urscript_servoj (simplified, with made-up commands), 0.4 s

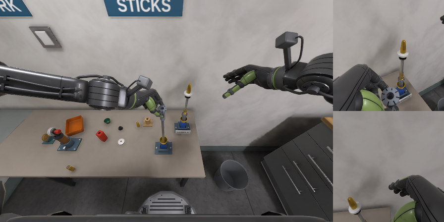R joints 91 79 -75 129 -108 56 -89, 461 -222 404, 23 63 -74, 94 -34 0, 96, tips 15 -12 123, 21 106 124, 4 106 125, -13 107 122, -28 104 102. L joints 119 43 -118 132 57 -40 113, 401 16 327, -9 -53 -84, -99 15 1, 8, tips 15 -29 124, 15 -62 125, 7 -44 66, -10 -42 59, -21 -40 54. Torso joints 467. Base. Head 0 49. Camera 101 -1 673, 66 0 -75, 0 -100 0
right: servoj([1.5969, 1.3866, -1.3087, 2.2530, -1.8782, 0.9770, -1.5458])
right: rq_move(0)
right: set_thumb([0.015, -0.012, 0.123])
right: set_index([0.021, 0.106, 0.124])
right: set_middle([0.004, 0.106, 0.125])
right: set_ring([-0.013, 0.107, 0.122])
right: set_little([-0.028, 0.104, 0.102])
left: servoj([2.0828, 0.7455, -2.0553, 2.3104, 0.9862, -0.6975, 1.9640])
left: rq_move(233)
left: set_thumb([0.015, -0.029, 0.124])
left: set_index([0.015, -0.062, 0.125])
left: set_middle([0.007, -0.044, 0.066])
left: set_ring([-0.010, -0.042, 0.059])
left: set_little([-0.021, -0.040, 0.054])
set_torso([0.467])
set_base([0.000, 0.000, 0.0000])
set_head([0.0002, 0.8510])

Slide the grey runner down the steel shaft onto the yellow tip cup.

left: servoj([2.0434, 0.7464, -2.0545, 2.3137, 0.9312, -0.7061, 1.9865])
left: rq_move(255)
left: set_thumb([0.015, -0.035, 0.123])
left: set_index([0.016, -0.057, 0.124])
left: set_middle([0.007, -0.044, 0.067])
set_base([0.000, 0.000, -0.0001])
set_head([0.0018, 0.8502])
